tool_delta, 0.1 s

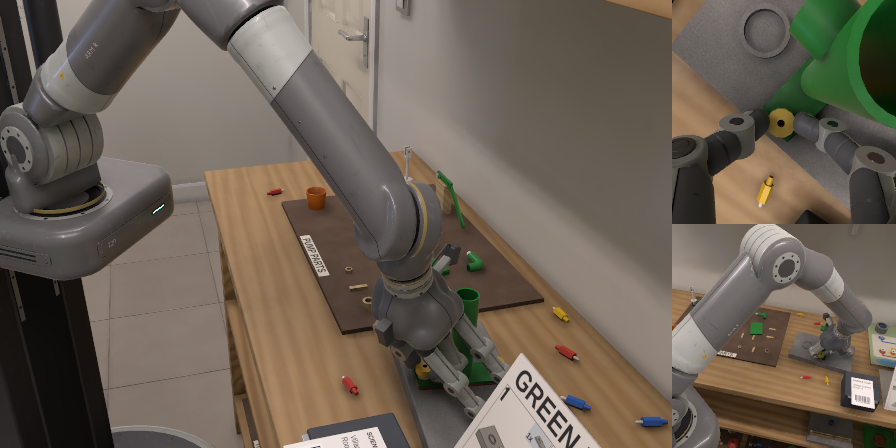R 122 613 772, 20 94 28, 74 4 -67, 19, tips 0 -25 175, 30 117 164, 0 17 177, -30 117 164. Camera 675, 0 46 89, 100 0 0

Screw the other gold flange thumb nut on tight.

R500498500482502551486t500499500i500504497m500502500r500504496
